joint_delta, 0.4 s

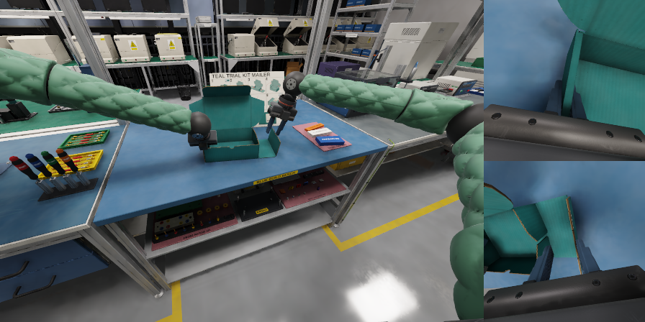R joints 96 53 -91 100 105 -80 47, 799 -249 90, 1 29 -96, 1 -96 -29, 40. L joints 116 29 -126 113 62 -58 95, 808 61 29, 59 0 -81, 0 -100 0, 9. Torso joints 466. Base. Head -8 38. Camera 145 -13 457, 78 -11 -62, -14 -99 0

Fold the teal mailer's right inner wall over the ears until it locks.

R513569488506453513448512 L498500499504475498517499 T494 B500500500
